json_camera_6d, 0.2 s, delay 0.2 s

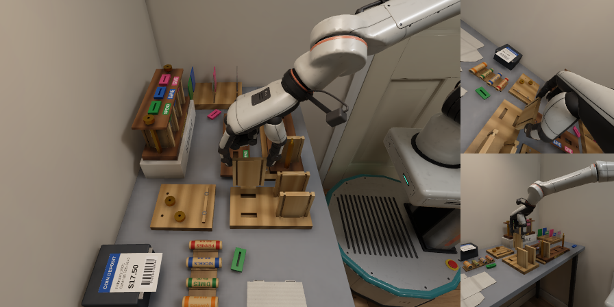R 46 15 598, 1 68 74, -100 -1 2, 48, tips 21 20 176, 22 114 178, 9 64 89, -15 60 80, -31 59 72. Base. Camera 620, -3 -68 -73
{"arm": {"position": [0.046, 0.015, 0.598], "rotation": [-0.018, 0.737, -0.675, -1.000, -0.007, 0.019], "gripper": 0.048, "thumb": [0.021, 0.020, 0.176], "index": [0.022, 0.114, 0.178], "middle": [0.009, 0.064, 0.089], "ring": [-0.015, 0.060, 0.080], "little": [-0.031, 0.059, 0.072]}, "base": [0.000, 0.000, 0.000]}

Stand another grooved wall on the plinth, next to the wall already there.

{"arm": {"position": [0.066, -0.062, 0.563], "rotation": [-0.023, 0.738, -0.675, -1.000, -0.009, 0.024], "gripper": 0.033, "thumb": [0.024, 0.057, 0.169], "index": [0.026, 0.077, 0.171], "middle": [0.009, 0.064, 0.089], "ring": [-0.015, 0.061, 0.080], "little": [-0.031, 0.059, 0.072]}, "base": [0.000, 0.000, 0.000]}
